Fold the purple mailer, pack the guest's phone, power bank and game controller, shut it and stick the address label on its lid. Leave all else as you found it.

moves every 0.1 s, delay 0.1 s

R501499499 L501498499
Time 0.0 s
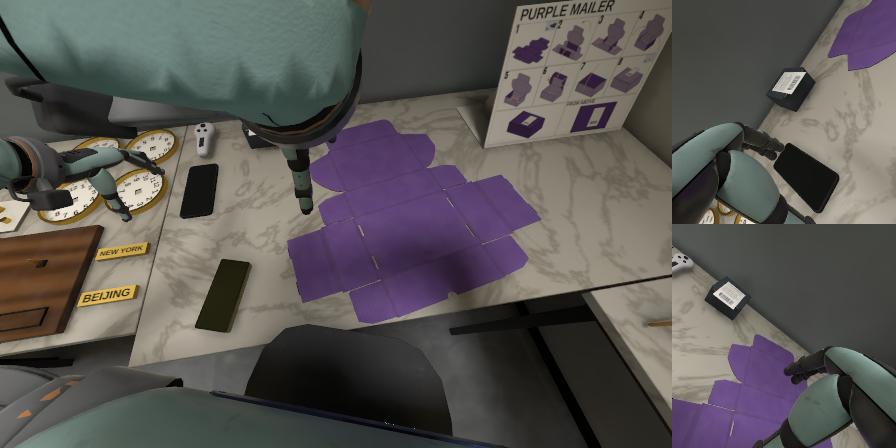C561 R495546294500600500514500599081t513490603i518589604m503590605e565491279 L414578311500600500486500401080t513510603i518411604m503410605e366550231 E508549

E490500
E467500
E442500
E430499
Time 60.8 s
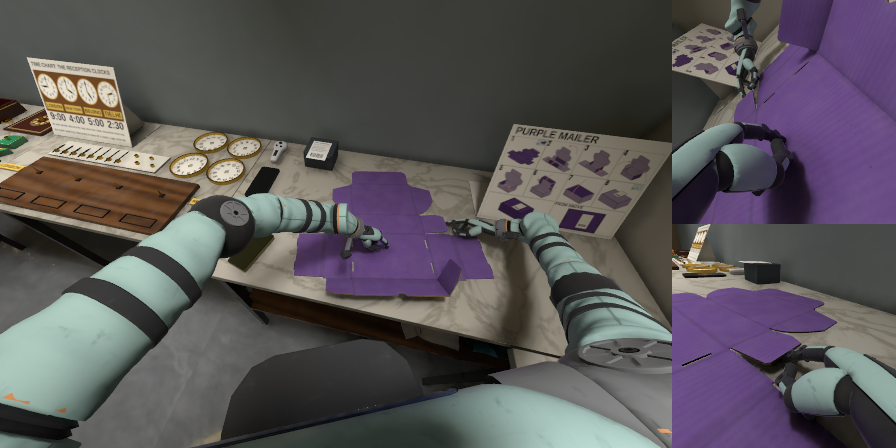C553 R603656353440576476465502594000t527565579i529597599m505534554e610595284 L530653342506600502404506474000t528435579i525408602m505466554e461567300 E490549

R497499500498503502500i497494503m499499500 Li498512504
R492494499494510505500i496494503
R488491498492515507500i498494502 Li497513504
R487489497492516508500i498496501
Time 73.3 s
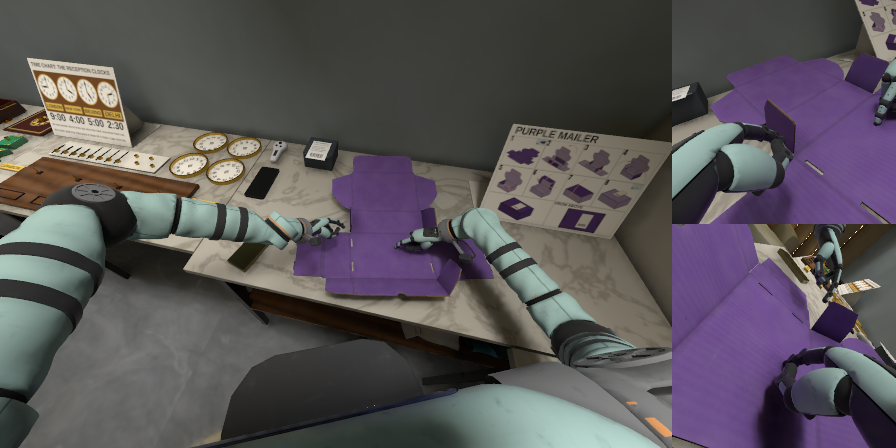C553 R564653341495600503405494531000t527565579i525593602m505534554e608606266 L501642338554583484470501405000t528435579i524408602m505466554e416564298 E490549

Ri497485504 L481514448501500489500e457545451
L481515447500500491500
L482515446499500493500
L483516447500500494500
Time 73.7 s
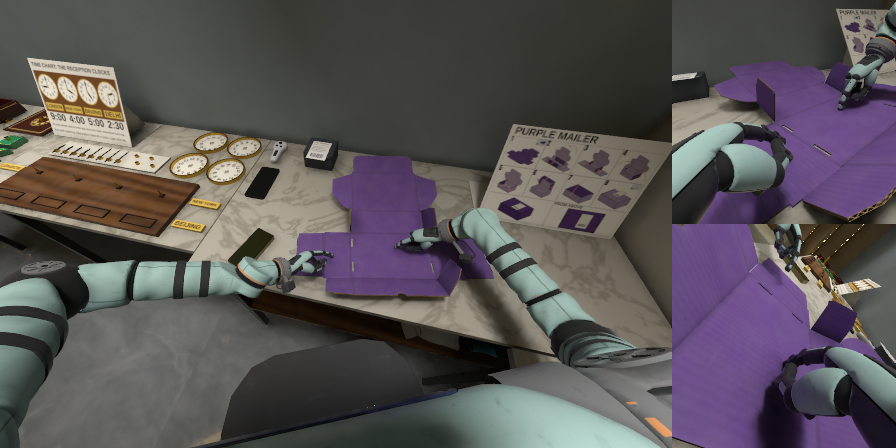C553 R564653342495600503405494532000t527565579i524592602m505534554e609606267 L492648312567573485472507404000t528435579i524408602m505466554e393588271 E490549

Ri497485503 L484515451500500495500
L490509470
hold
L500501500499500499500
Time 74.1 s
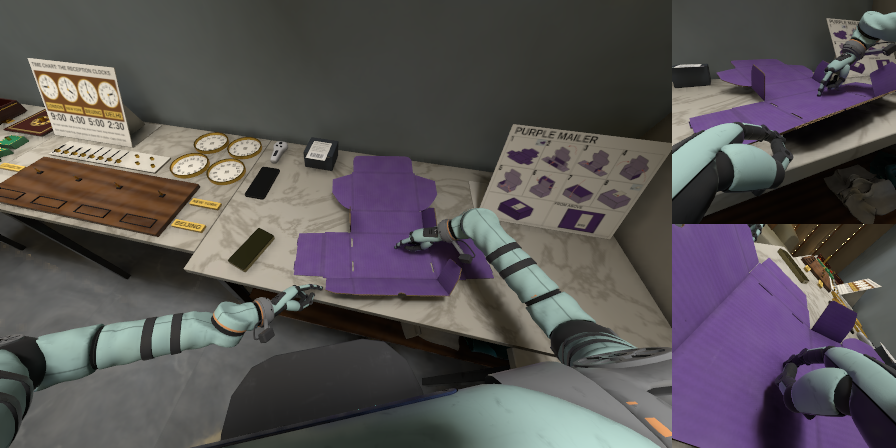C553 R564653342495600503405494532000t527565579i523592602m505534554e609606267 L487653296571569486472509404000t528435579i524408602m505466554e388594256 E490549

hold
Ri498486504
hold
hold
Ri498484504 L500500502
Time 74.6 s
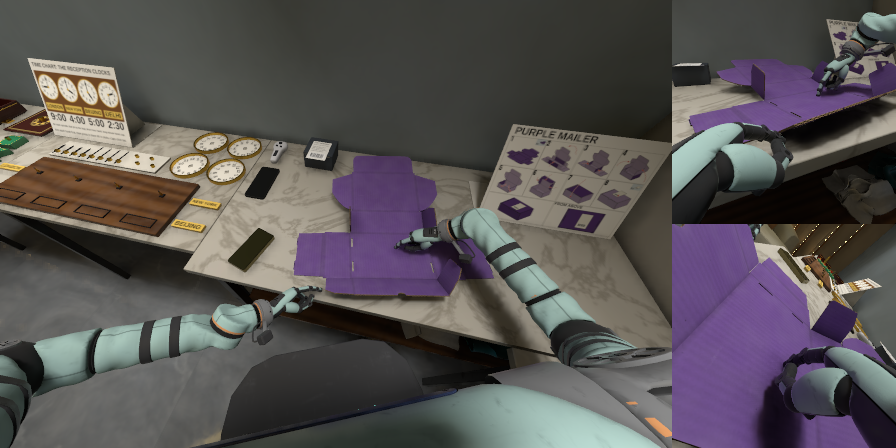C553 R564653342495600503405494532000t527565579i524593601m505534554e609606267 L487653295571569486472508404000t528435579i524408602m505466554e387595256 E490549

hold
Ri498483505
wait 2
Ri498484504 L506500501500500499500
L512500502500500498500
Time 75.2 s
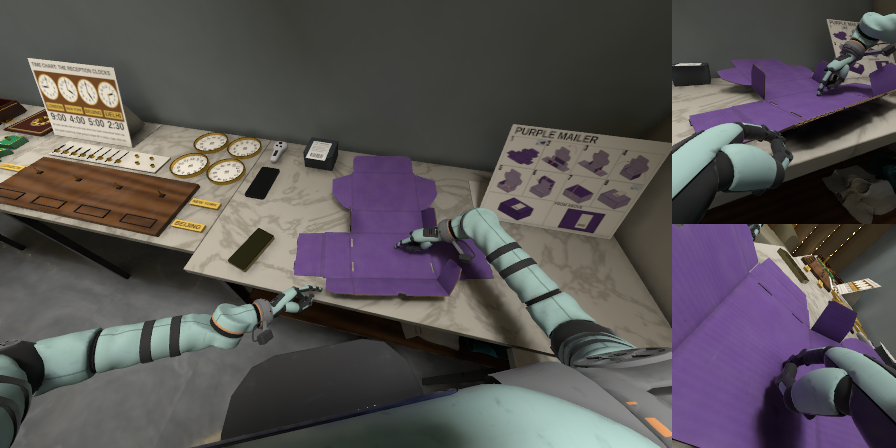C553 R564653342495600503405494532000t527565579i524592602m505534554e609606267 L487653296571569486472508404000t528435579i524408602m505466554e388596256 E490549

L514499502500500498500
L514498502500500498500
L510496509
L505493516
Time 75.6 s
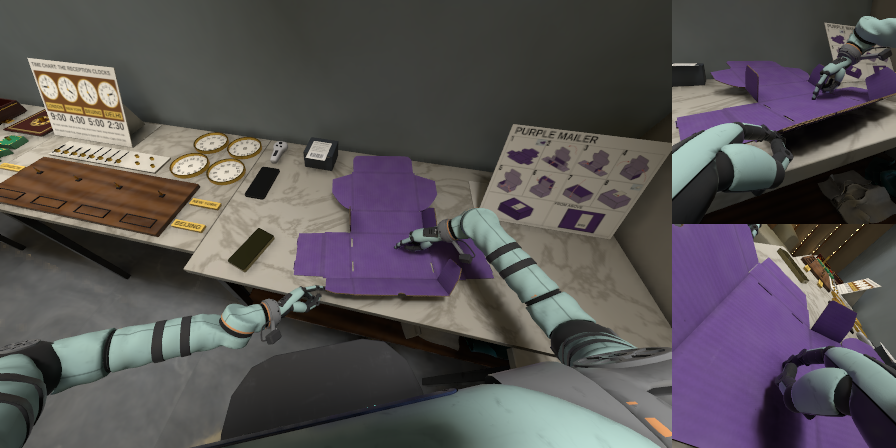C553 R564653342495600503405494532000t527565579i524592602m505534554e609606267 L492653296573566485473509404000t528435579i524408602m505466554e391598256 E490549

L504491519i500499500
L505490520500500501500
Ri499485504 L512487522502500507500e511480536
L519485523504501513500i500498499e519471550
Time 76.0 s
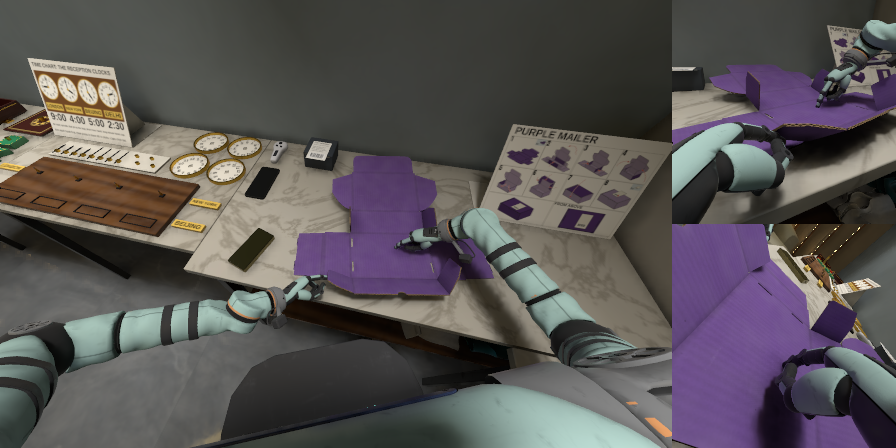C553 R564653342495600503405494532000t527565579i524592602m505534554e609606267 L495649305572568486472509404000t528435579i524408603m505466554e395593269 E490549

L525483519504501516500e527469552
L529484513505502517500i501498499e535471548
L532487503505503518500
R501511499 L533491494505503518500i502498499
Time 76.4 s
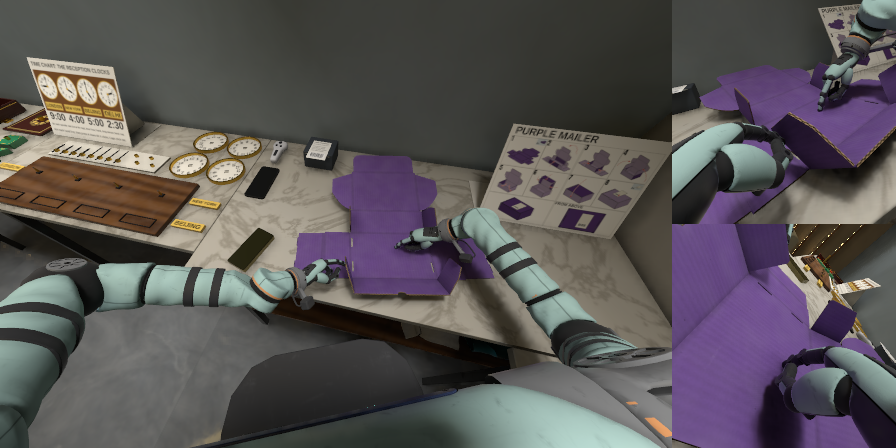C553 R564653341495600503405494532000t527565579i525592602m505534554e609606266 L504644311556582490469509405000t528435579i523408602m505466554e404583285 E490549

L532499487505503517500
Ri497485503 L529506484505503517500e548499517
L524514483504504516500i501501500e545503510
L516518486503503513500e535507503
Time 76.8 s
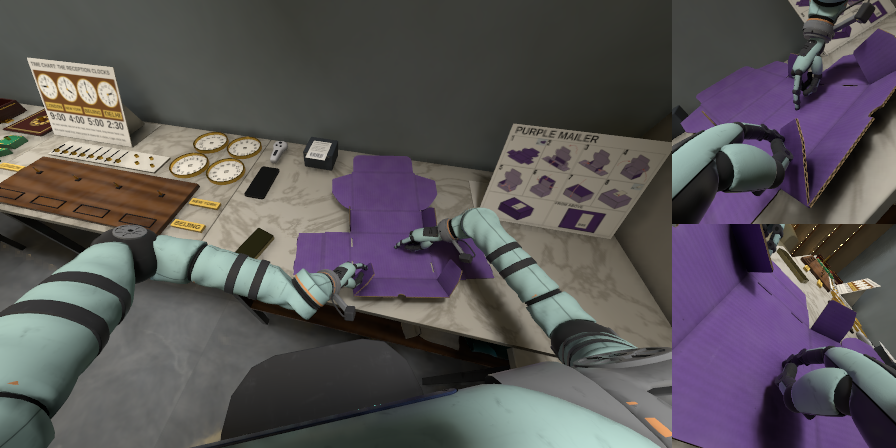C553 R564653342495600503405494532000t527565579i525592602m505534554e608606267 L518645306529595495462507408000t528435579i525406601m505466554e429580296 E490549

L499504499500500501500i500502500
Ri497484504 L481487514497498488500i500501500
L471483519495497483500
L467488517495497483500
